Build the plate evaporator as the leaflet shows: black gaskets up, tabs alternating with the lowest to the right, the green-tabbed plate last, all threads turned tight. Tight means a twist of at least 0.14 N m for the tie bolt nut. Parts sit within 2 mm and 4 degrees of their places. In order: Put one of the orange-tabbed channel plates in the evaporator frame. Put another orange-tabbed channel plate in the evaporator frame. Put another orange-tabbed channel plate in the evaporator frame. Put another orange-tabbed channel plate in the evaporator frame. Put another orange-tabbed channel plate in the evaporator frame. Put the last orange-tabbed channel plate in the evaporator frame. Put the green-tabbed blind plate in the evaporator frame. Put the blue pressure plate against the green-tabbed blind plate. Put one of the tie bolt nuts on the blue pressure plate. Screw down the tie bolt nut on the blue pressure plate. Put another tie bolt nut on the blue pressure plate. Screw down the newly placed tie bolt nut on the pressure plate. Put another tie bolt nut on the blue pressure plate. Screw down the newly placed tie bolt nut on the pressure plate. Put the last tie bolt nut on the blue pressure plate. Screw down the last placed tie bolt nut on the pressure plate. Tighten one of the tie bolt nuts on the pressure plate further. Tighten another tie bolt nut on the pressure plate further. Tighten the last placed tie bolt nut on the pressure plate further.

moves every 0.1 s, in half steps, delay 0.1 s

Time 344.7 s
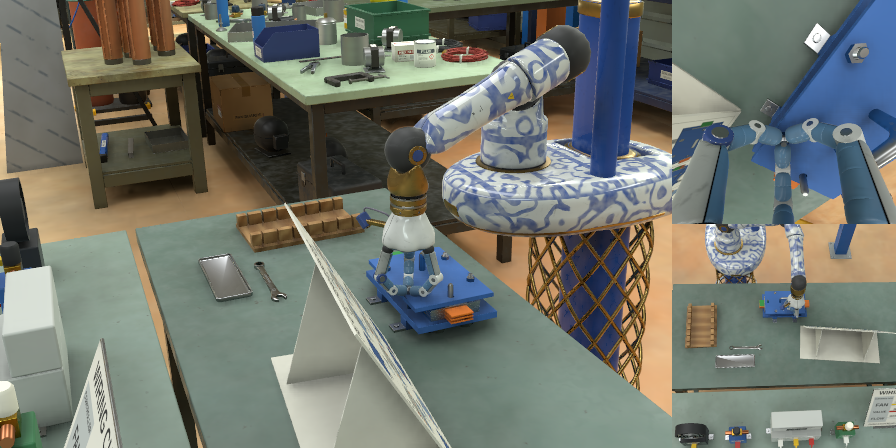C521 R527652572500600500598500520008t500489632i511504633m489505632e596561606

R507502502499606499500
R508502500499602499500e519524493
R508502500500586497500
R508502500500564500500
R508502500500544500500
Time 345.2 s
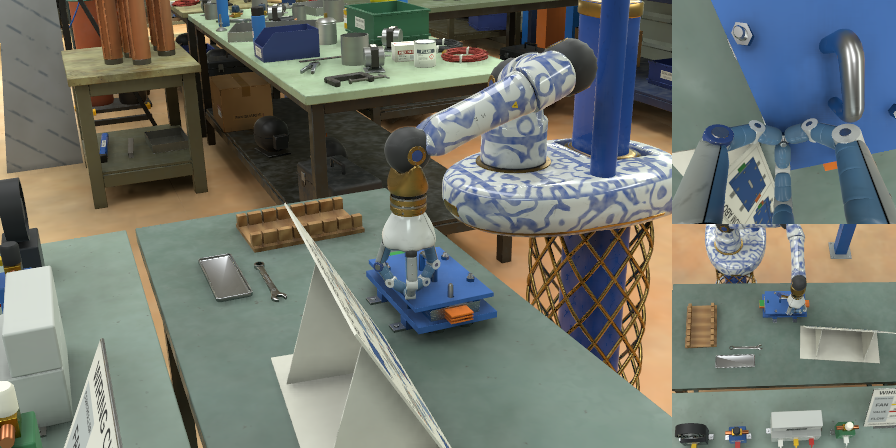C521 R527652572500600500584500447008t500489632i511504633m489505633e598566604

R508502500500528500500
R508502500499520499500t500515488
R508502500499518499500
R508502500499520499500
R508502500500518500500
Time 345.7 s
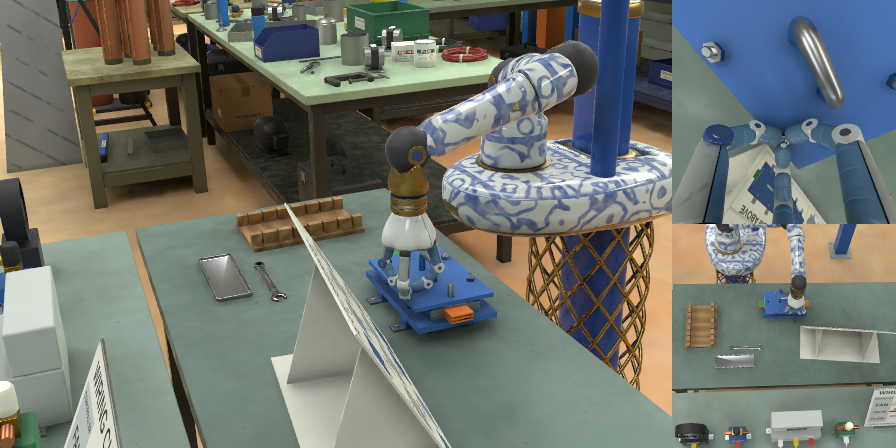C521 R527652572500600500569500427008t500489632i510504633m488505633e599567604

R508502500500512500500
hold
hold
R508502500500510497500
R508502500500520497500
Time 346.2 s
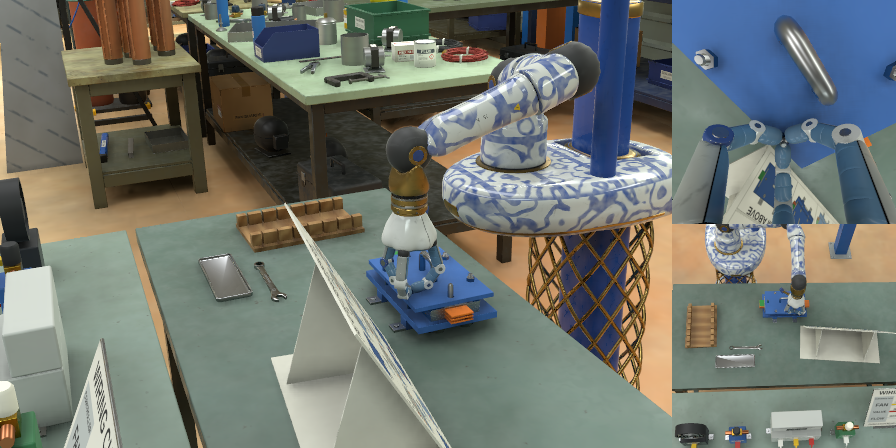C521 R528652572499600500565500424008t500489632i510504633m488505633e600567604

R508502500500524500500
R508502500500524500500
hold
hold
hold
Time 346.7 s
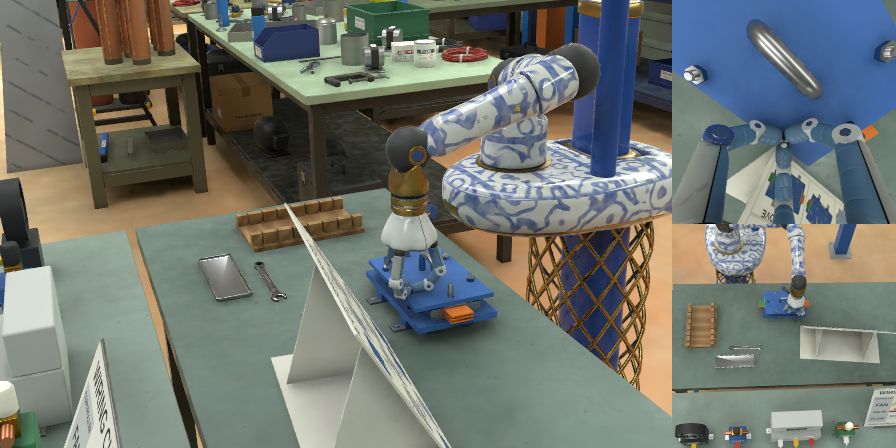C521 R528652572500600500551500414008t500489632i511504633m488506633e600568604

R501498501500500500500t500515487i479493482
hold
hold
hold
R500498500500500500500
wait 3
Rt500511492i484494488m515491488
Rt500503498i495498497m505497497
Rt500499500i501500500m499500500
Rt500498500i501501500m499501500
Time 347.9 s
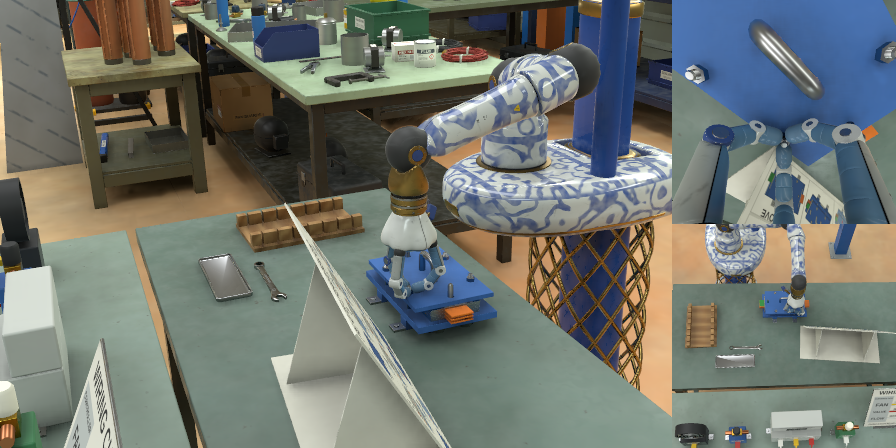C521 R527652572500600500552500415008t500489632i511504634m488507633e599568604

Rt500497500i502501500m498501500
Rt500497500i502502500m498501500
Rt500496500i503502500m496502500
hold
Ri502502499m499500499
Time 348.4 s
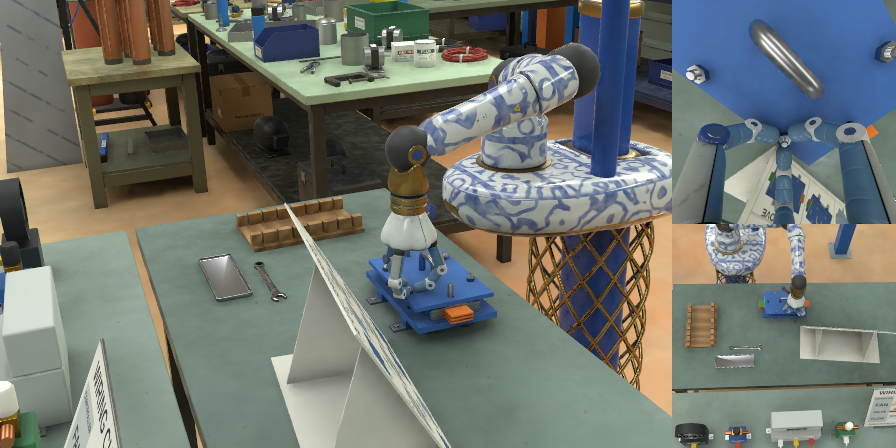C521 R527652572500600500552500414017t500484632i515506634m484509633e599568604

hold
R501498501i500502499
R504488502500502500500m501500500
R507476499499504499500
R504468499
R501470501
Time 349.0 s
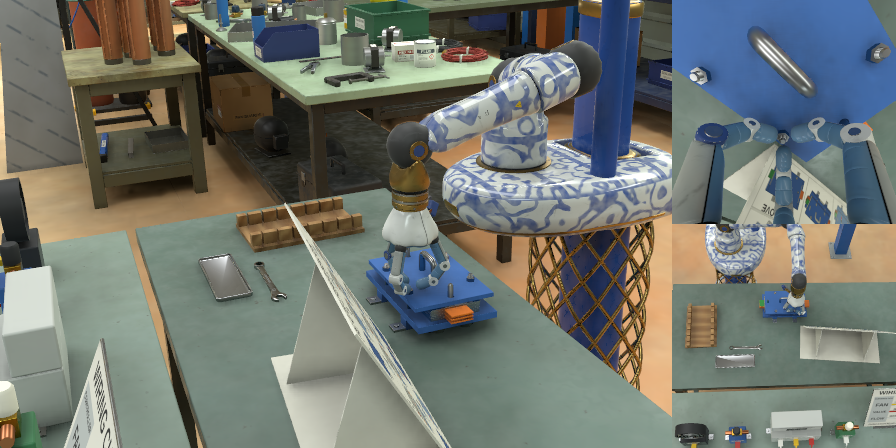C521 R528650572500600500551500414018t500483632i515509633m485509633e600566604

R500482500
R500494500
hold
hold
R501480501500498500500
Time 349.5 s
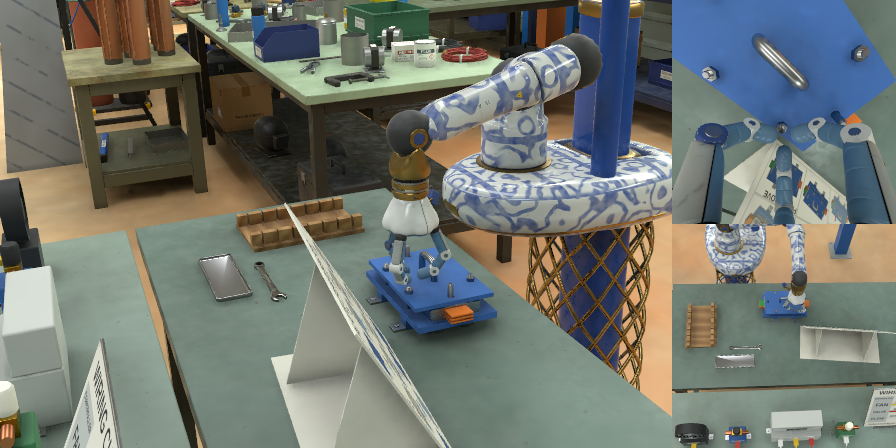C521 R528646572500600500550500414018t500483632i515509633m485509633e600564605

R508460503501494501500
R529450511501480501500
R553450518500462500500
R574466526500446500500
R587486530503438500500
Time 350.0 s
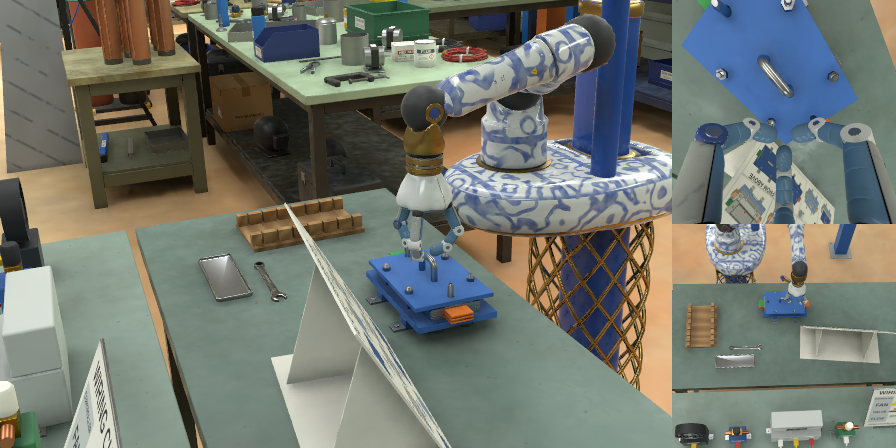C521 R536635574500600499566500425018t500483632i515509633m485509633e606557608

R584512527503440500500e567474533
R572530523501448499500e555488525
R548540515501464499500
R529542511501478499500
R513540505501490501500
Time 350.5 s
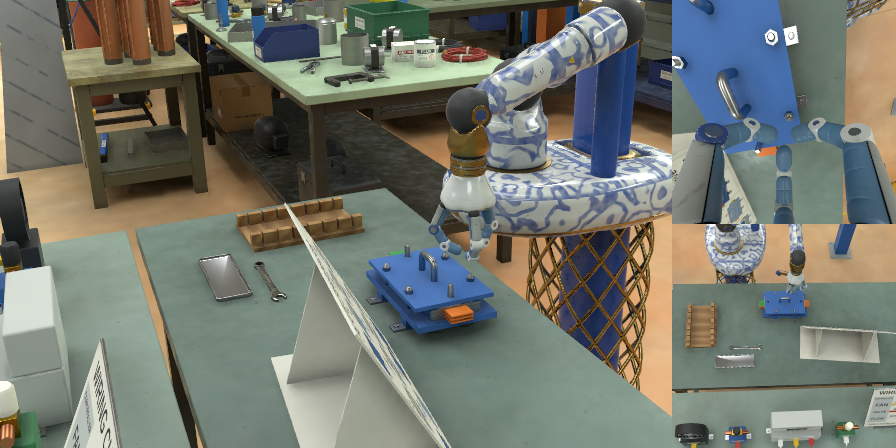C521 R554642581500600500592499462018t500483632i515509633m485509633e622551616

R504536502500496500500
R501522501
R500508500500500500500
R500500500
hold
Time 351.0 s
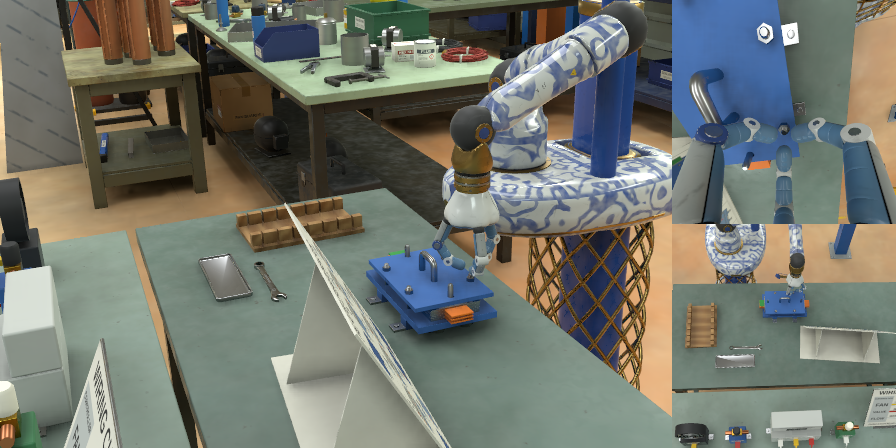C521 R555647581500600500593500464018t500483632i515509633m485509633e622553615

hold
R500504500500498500500
R500508500
R500510500500496500500
R501512501
R501512501500496500500
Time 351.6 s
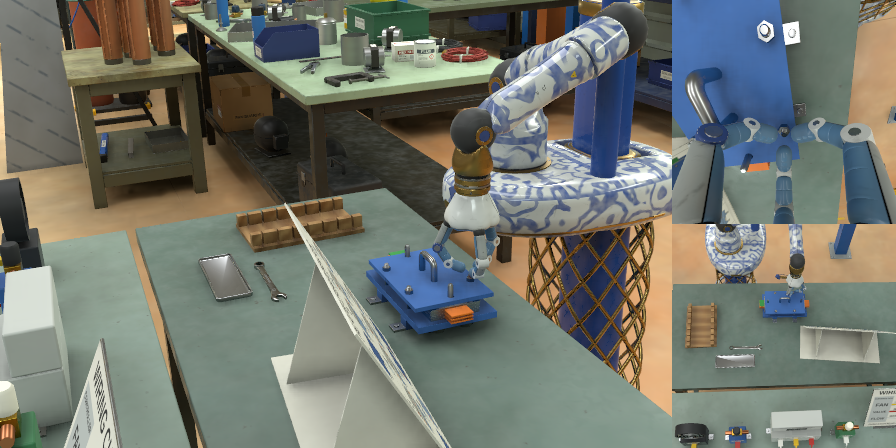C521 R555649581500600500594500465018t500483632i515509633m485509633e622553614

R500512500
R499510501500498500500
R499508501
R500506500
R500506500
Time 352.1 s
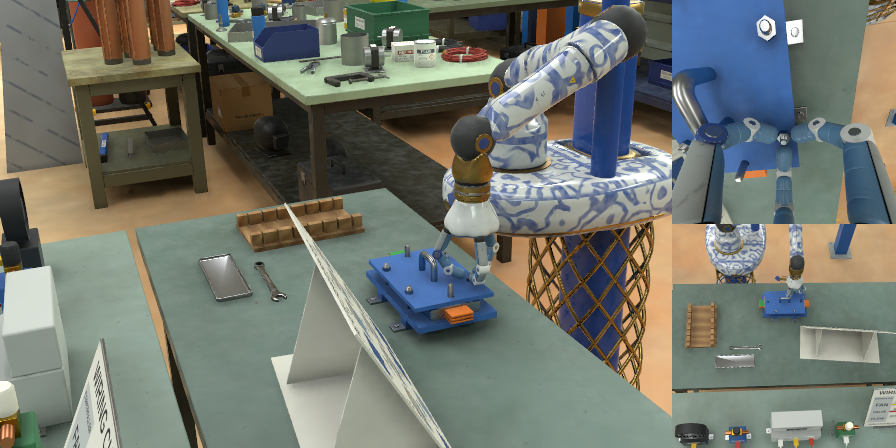C521 R555652581500600500595500467018t500483632i515509633m485509633e621555613

R500506500
R500506500
R500498500
R500498500t500499501
hold
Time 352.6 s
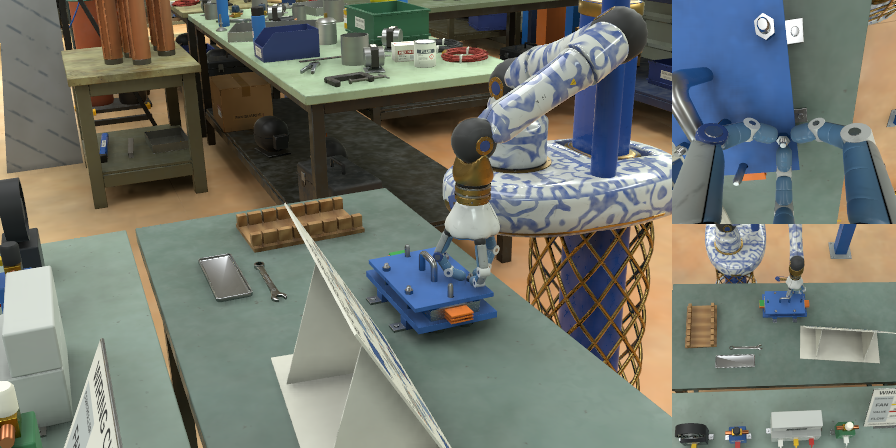C521 R555652581500600500595500467018t500483632i515509632m485509633e621555613

hold
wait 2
Rt500505500i496498500m504498500
hold
Rt500505500i496497500m504497500
Ri496497500m504497500
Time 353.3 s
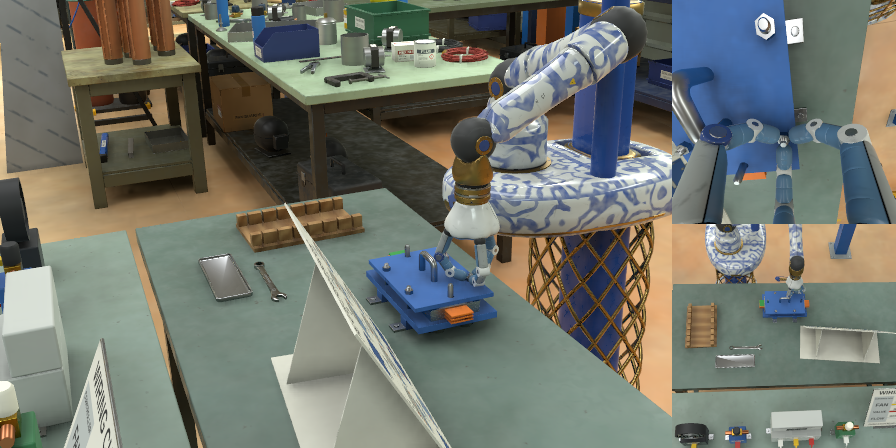C521 R555652581500600500595500467011t500487633i512507633m488507633e621555613

Rt500499500i496497500m500499500
Rt500502498i497499498m503498498
Rt500509494i490495492m511494491
Rt500515490i484491485m518490485
Rt500511493i487493489m514492489
Ri487492489m514492489
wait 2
R500500500500510500500
R500500500500518500500
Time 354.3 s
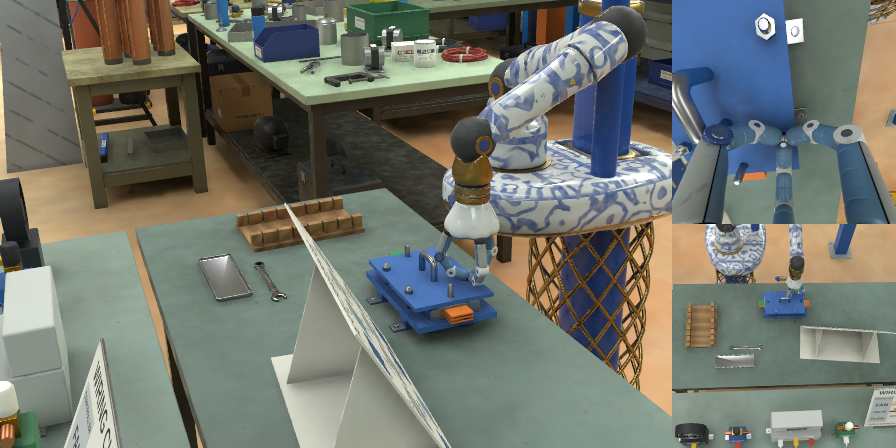C521 R555652581500600500594500467008t500488632i510506632m489506632e621555613

R500500500500522500500
R500500500500522500500t500512492i485491487m516490487
R501500501500524500500t500513490i483490484m517489484
R501500501499524499500t500515489i481489482m519488482
R501500501499524499500
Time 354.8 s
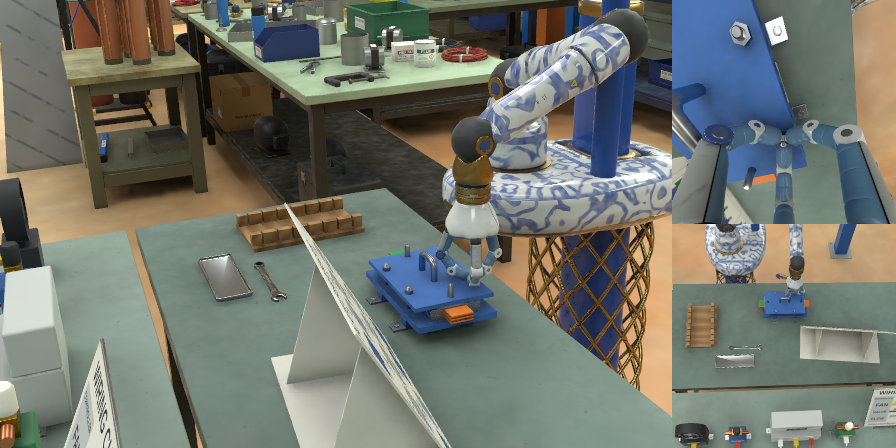C521 R555652581500600500585500447008t500488632i510506632m490506632e622556613

R500500500500522500500
R501500501500522500500
R501500501500522500500
R501500501500516500500
hold
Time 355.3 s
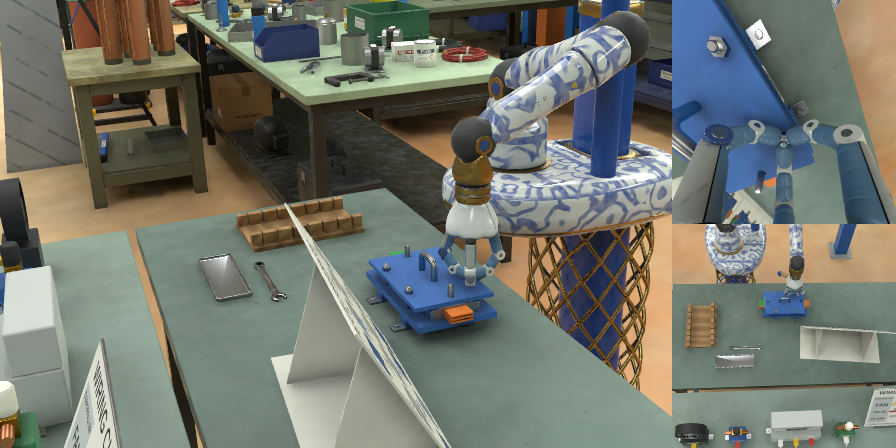C521 R555652581500600500574500432008t500488632i510506632m490506632e623557613

hold
Rt500511492i485491487m515490487
Rt500504497i494497496m506496496
Rt500499500i501500500m499500500
Ri501501500m499501500
Rt500498500i502501500m498501500
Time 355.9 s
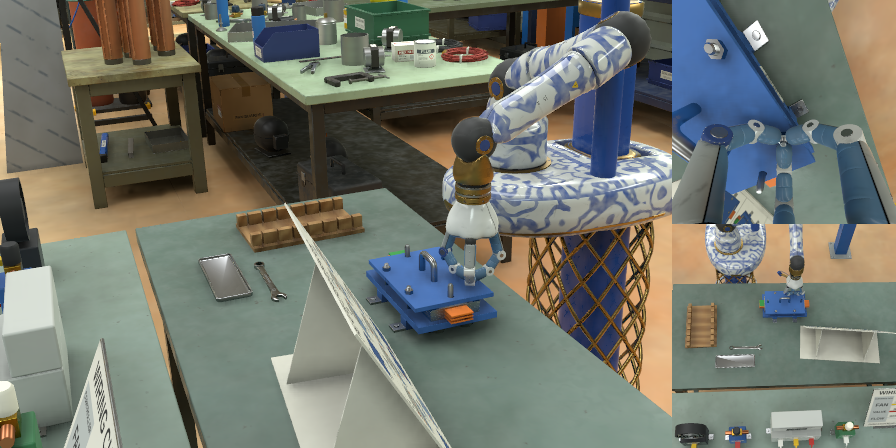C521 R555652581500600500573500432010t500487633i511506632m488507633e623557613

Rt500497500i502502500m498501500
Rt500496500i503502500m497502500
hold
Ri502501500
hold
R500498500
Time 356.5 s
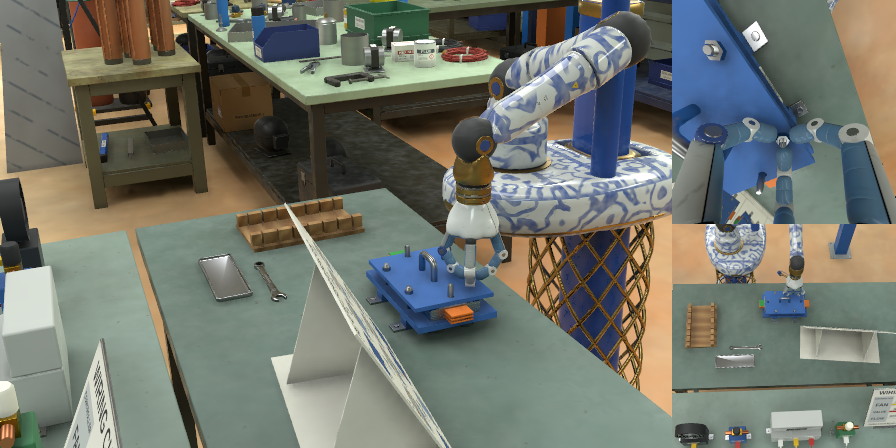C521 R555652581500600500573500432018t500483633i514508632m485509633e623557613

R500486500m500499500
R500474500
R499468501
R499468501
R500480500e503496503
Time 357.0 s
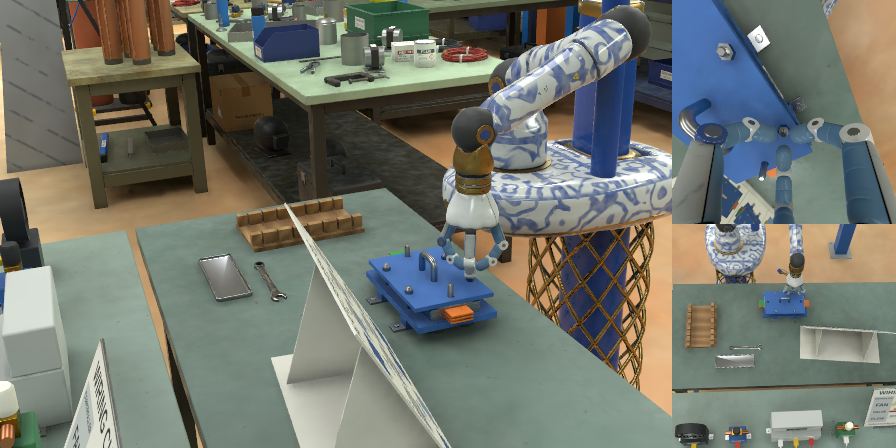C521 R555647581500600500573500432018t500482633i514508632m485508633e623555614

R500492500e503504500
hold
hold
R499480501500498500500
R493460504500492500500
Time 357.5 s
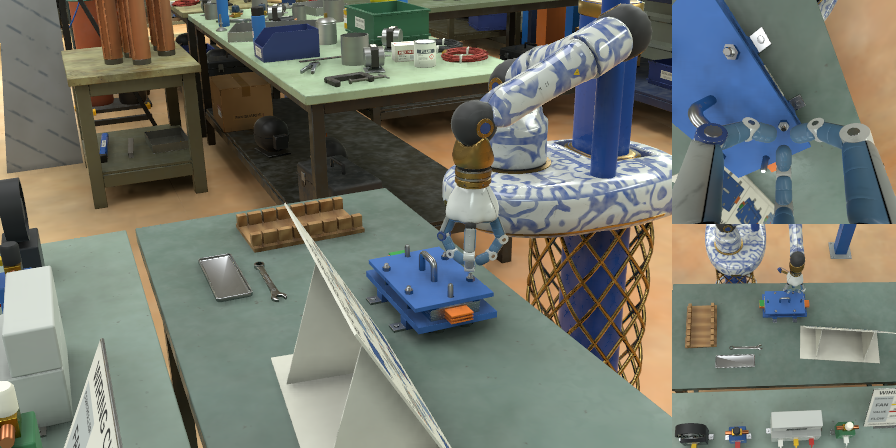C521 R555645581500600500573500432018t500482633i514508632m485508633e624554615

R470452512500472500500
R444456523500448500500
R426466529501430501500
R416476533501422501500
R413494536501418501500
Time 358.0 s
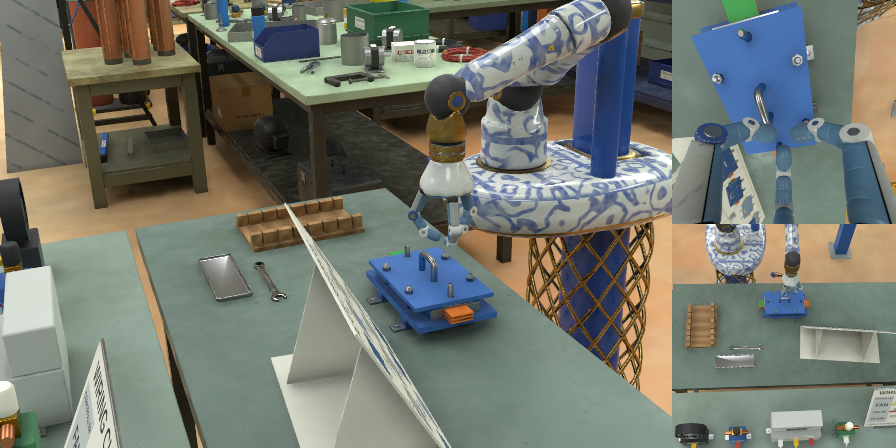C521 R543634586500600500594500467018t500482633i514508632m485508633e615546617

R414510535501418501500e424488493
R423520532501424501500e431498491
R433528528500434503500
R450534520500450503500
R469538513500468503500
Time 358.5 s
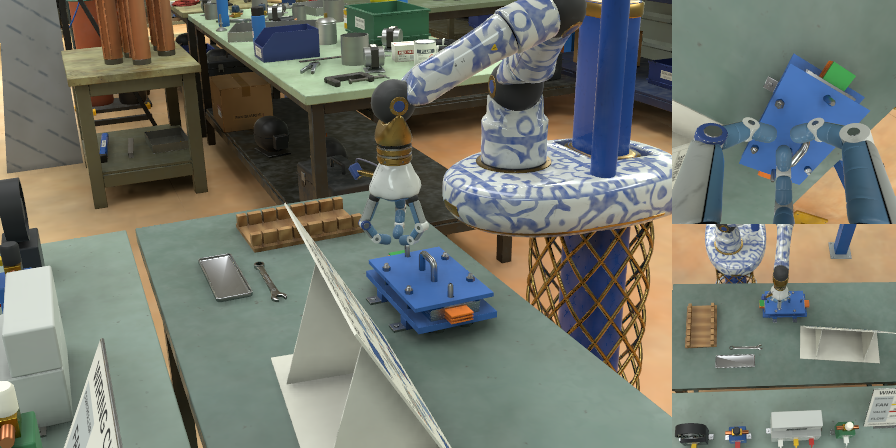C521 R522640594501600500593499536018t500482633i514508632m485508633e593543615

R486540505500484503500
R494536503
R499522501
R499508501500500500500
hold
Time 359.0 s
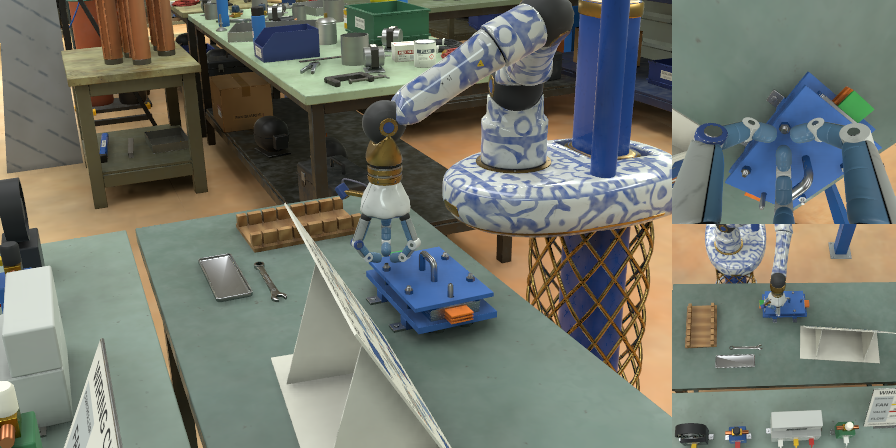C521 R520647595500600500590500543018t500482633i514508632m485508633e590546613

hold
hold
R501504501
R501510501
R501512501
R500510500
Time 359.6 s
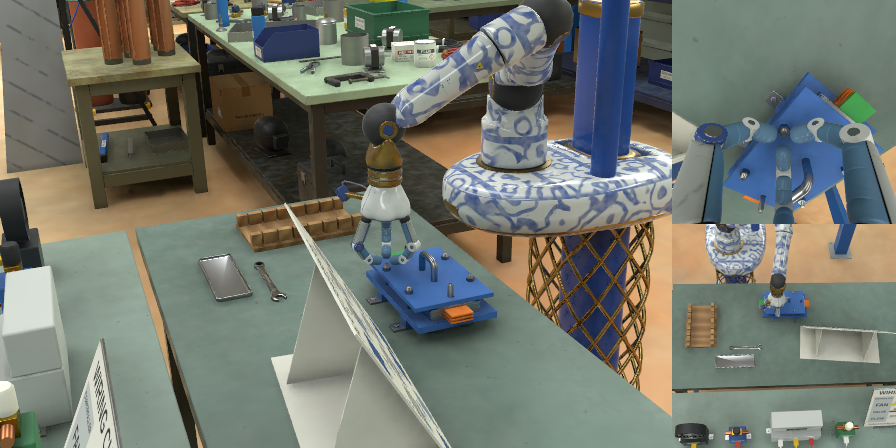C521 R520649595500600500590500543018t500482633i514508632m485508633e589547613

R500510500
R500512500
R501510501
R501508501
R500506500
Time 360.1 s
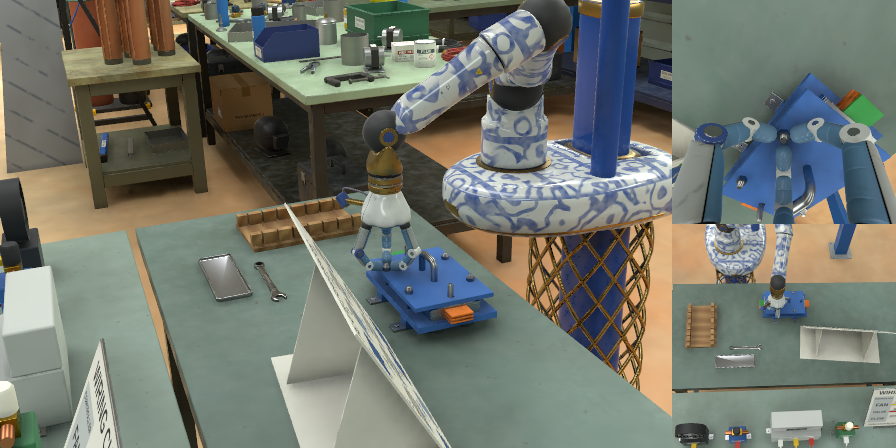C521 R520651595500600500590500543018t500482633i514508632m485508633e589548612

R500506500
R500508500
R499508501
R500500500
R500498500
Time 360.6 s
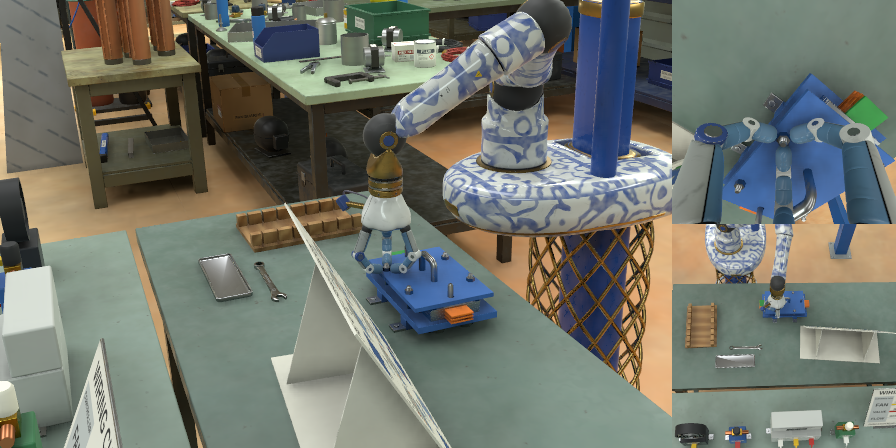C521 R520652595500600500590500543018t500483632i514508632m485508632e588549612

Ri501501501m500501501
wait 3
Rt500502500i498499500m502499500
Rt500505500i496497500m505497500
Rt500505500
Rt500505500i496497500m505497500
Rt500499500i495497500m500499500
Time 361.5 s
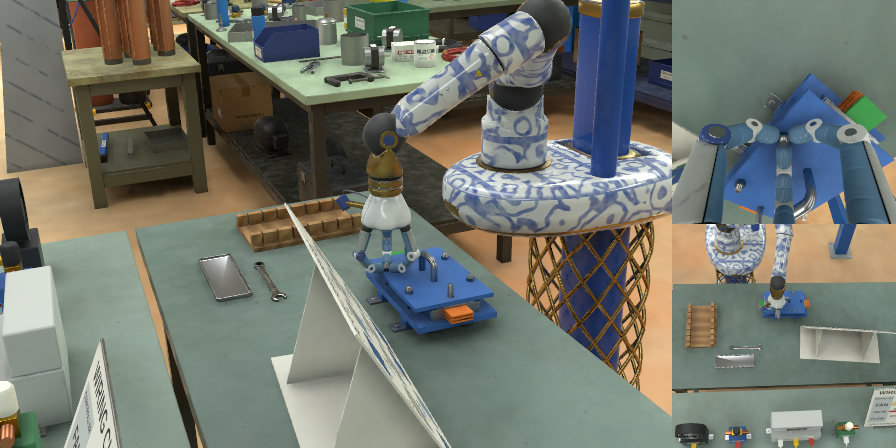C521 R520652595500600500590500543010t500487633i511506633m489506633e588549612

Rt500502498i496498497m504498497
Rt500508493i489494490m512493490
Rt500514490i484491484m518490484
Rt500511493i487493489m514492488
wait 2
R500500500500510500500i487492489
R500500500500518500500
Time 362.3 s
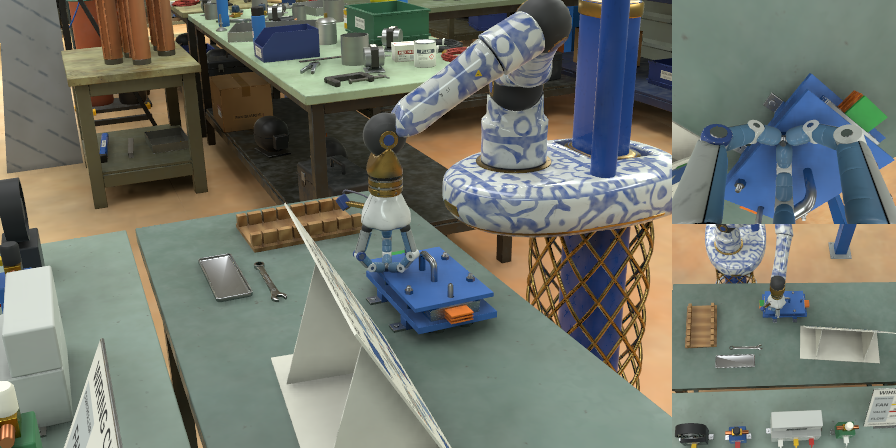C521 R520652595500600500591500541008t500488632i510506632m490506632e589549612

R500500500500520500500
R500500500500522500500t500511492i485491487m516490486
R500500500499522499500t500513491i483490485m518489484
R499500501499522499500t500514490i481489483m519488482
R499500501500522500500
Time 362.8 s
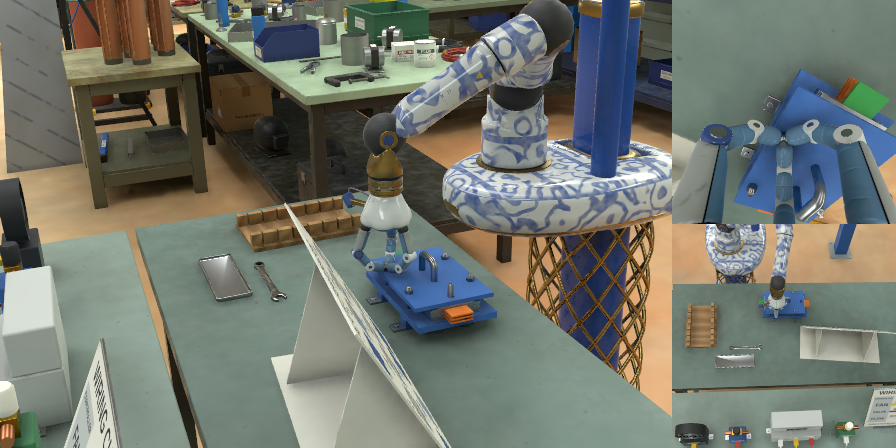C521 R520652595500600500597500522008t500488632i510506632m490506632e589550611

R500500500500520500500
R500500500500512500500i481489482
R500500500500506500500
hold
hold
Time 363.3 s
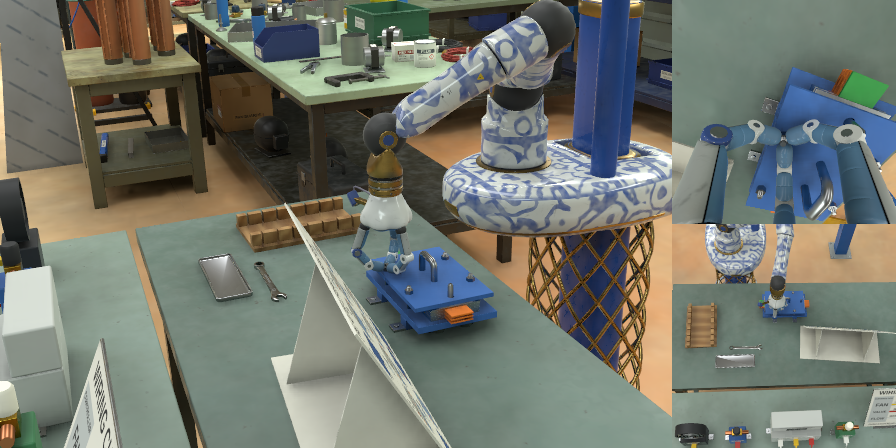C521 R520652595500600500599500513008t500488632i510506632m490506632e590551611

R499500501500510500500
R499500501500522500500
R499500501500526500500
R500500500499524499500
R500500500499516499500
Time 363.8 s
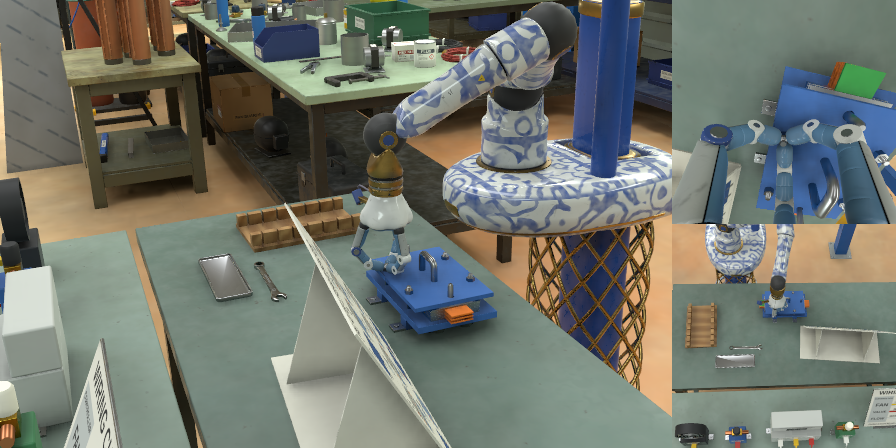C521 R520652595500600500600500497008t500488632i510505632m490506632e590552610

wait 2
R499502501500502500500t500511493i484492487m515490487
Rt500504498i494497496m505496496
Rt500499500i500500501m499500500
Rt500498500i501501500m499501500
Rt500497500i502501500m498501500
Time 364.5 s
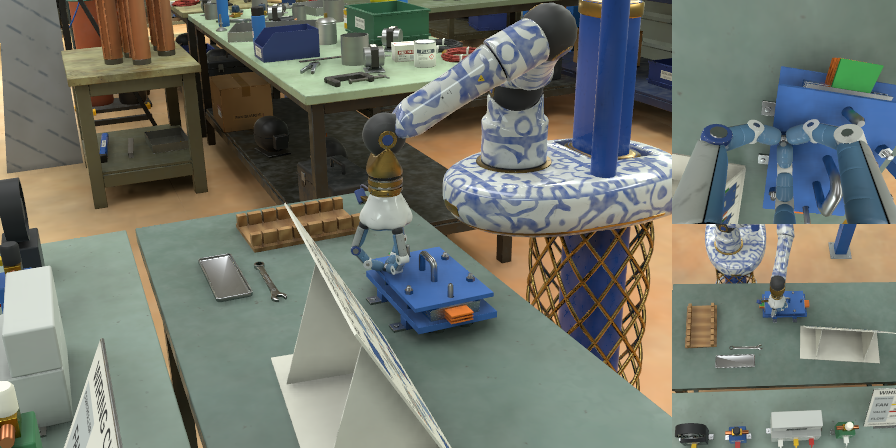C521 R520652595500600500600500494010t500487632i511506633m489507633e590552610

R500500500t500497500i503501500m498501500
Rt500497500i503502500m497501500
Rt500499500i503502500
R501498501i502501500
R501486501i501500500
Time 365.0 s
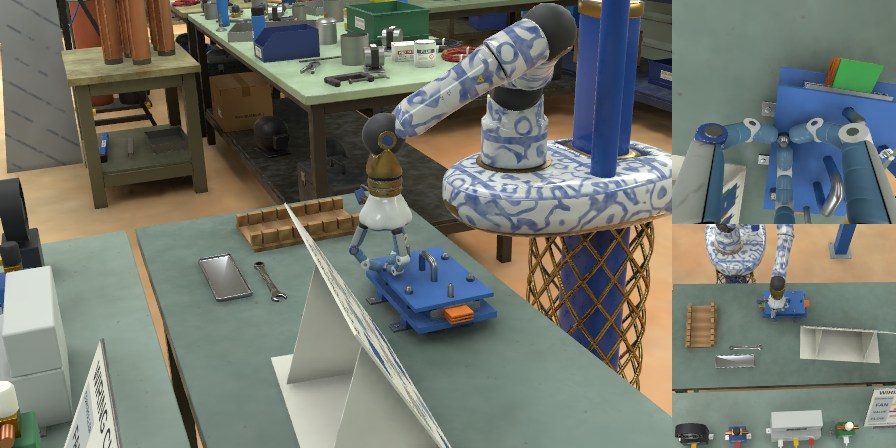C521 R520652595500600500600500494017t500484632i514508632m486509633e590552610

R500474500
R500468500t500499500i500501500
R500470500m499500500
R500480500
hold
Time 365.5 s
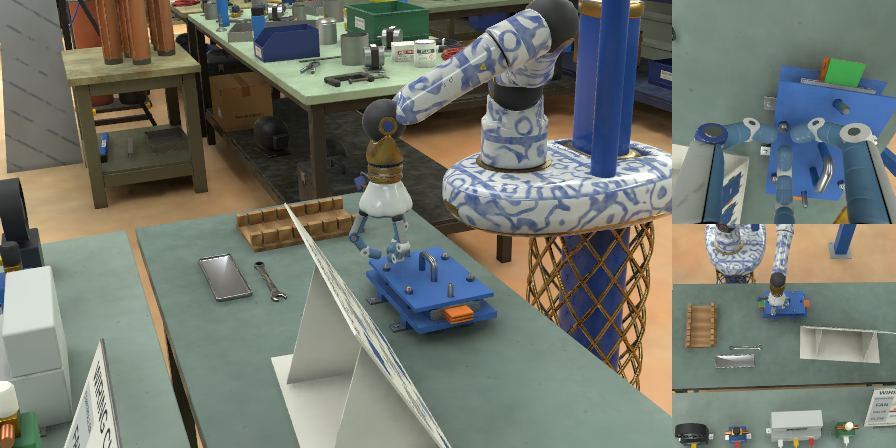C521 R520646595500600500600500494018t500483632i515509633m486509633e592548612

hold
hold
R500480500500502500500
R503464494500506500500
R509464475500524500500
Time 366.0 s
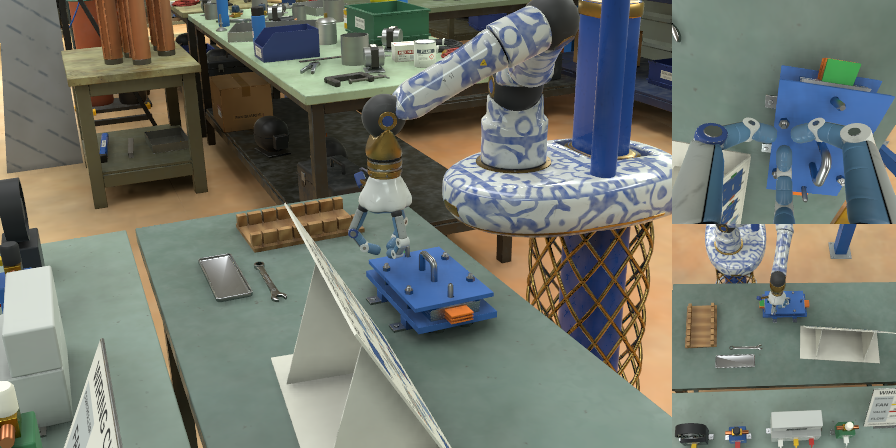C521 R520642595500600500600500492018t500483632i515509633m485509633e592547613

R515478452500546500500e524522488
R521492435500562500500e525538479
R524500427499570499500e520542478
R524504430499568499500
R521508438499560499500
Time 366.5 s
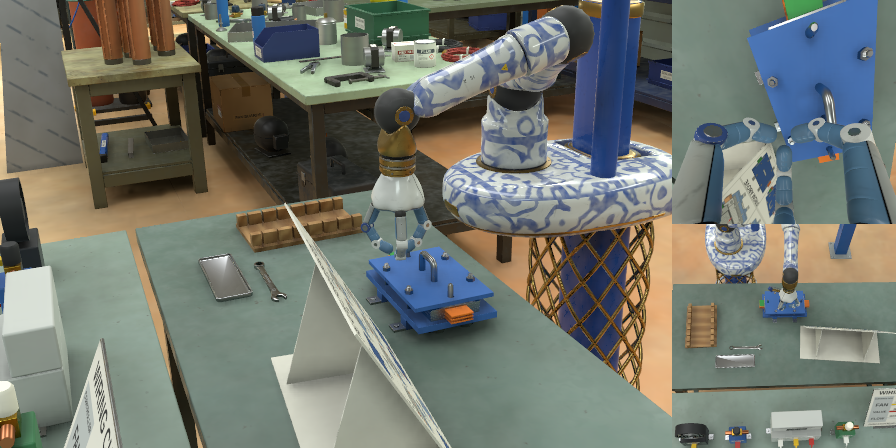C521 R525639580500600500585500447018t500483632i515509633m485509633e597553609

R515518455499546499500
R511528471497530500500
R505534485497516500500
R502532493
R499522499
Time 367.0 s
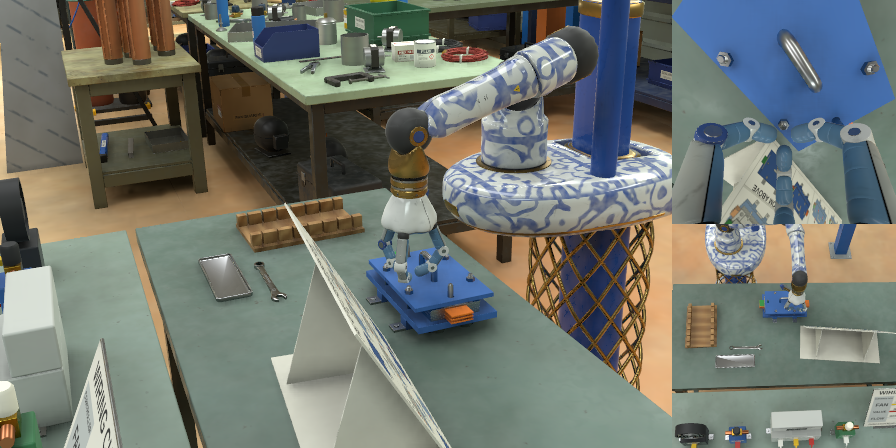C521 R528645571500600500565500424018t500483632i515509633m485509633e599561606

hold
hold
hold
R500502500
R500506500
R500510500
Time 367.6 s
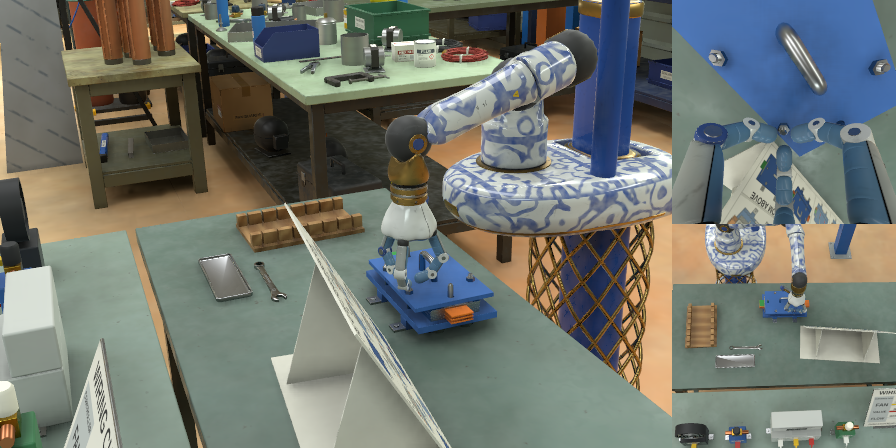C521 R528648571500600500565500424018t500483632i515509633m485509633e598563605

R499512501
R499512501
R500510500
R500510500
R500508500
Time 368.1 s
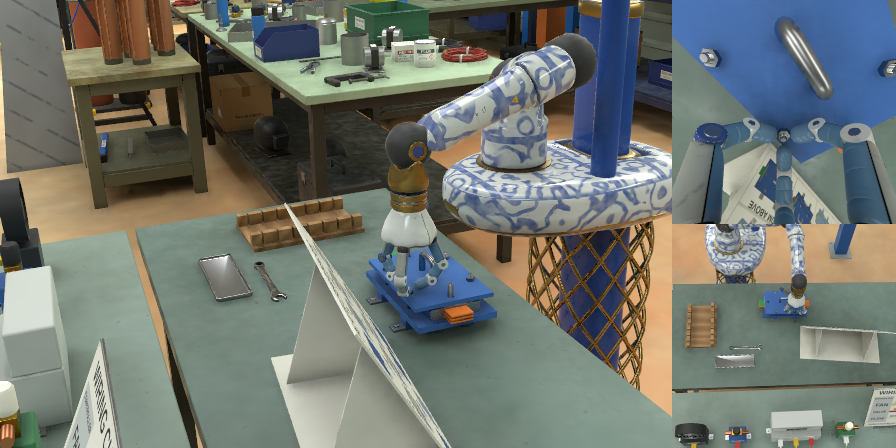C521 R527651571500600500565500424018t500483632i515509633m485509633e598564605

R500508500
R500508500
R500506500
R499506501
R500500500
R500498500t500500501
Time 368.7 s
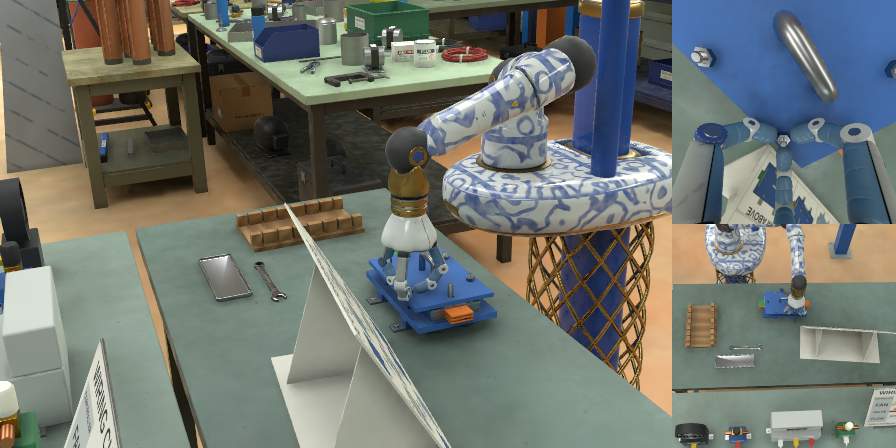C521 R527653571500600500565500424018t500483632i514509632m485509632e598565604

Ri501500501
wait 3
Rt500505500i496497500m504497500
hold
Rt500505500m504497500
Rt500499500i496498500m505497500
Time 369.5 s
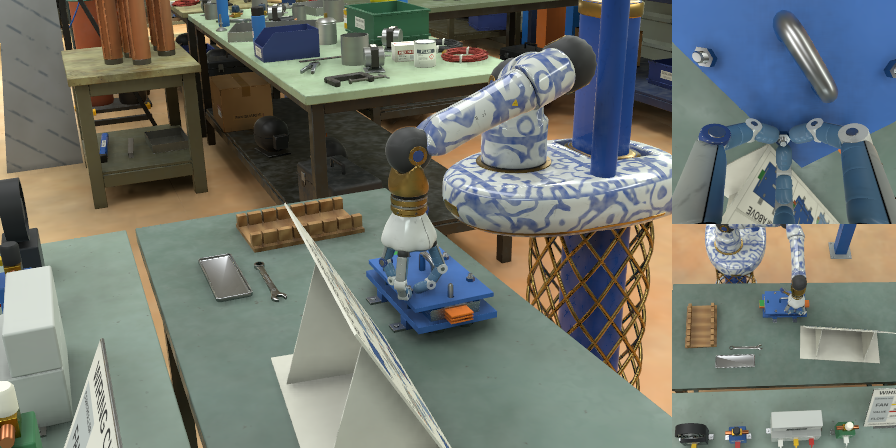C521 R527652571500600500565500424011t500487633i512507633m488507633e598565605

Ri499500500m505497500
Rt500506496i492496494m507496494
Rt500513492i486492488m514493488
R500502503t500515490i483490485m516491484
Rt500511493i487492489m513493489
